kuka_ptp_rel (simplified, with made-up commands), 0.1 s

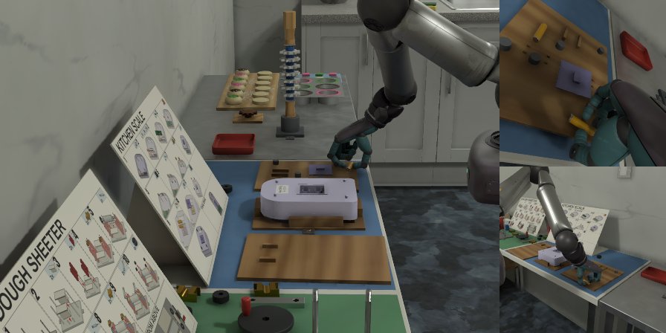R joints -22 58 -60 126 -59 -59 62, 451 -136 4, 1 0 -100, 100 2 1, 6, tips 18 32 106, 18 62 108, 6 43 74, -10 40 66, -22 39 60. Torso joints 637. Base. Camera 60 1636 641, 33 -89 -33, -94 -34 -2

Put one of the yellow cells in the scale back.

GRIP(1.3)
SET_index({index_x -0.5, index_y -2.2, index_z 0.0})
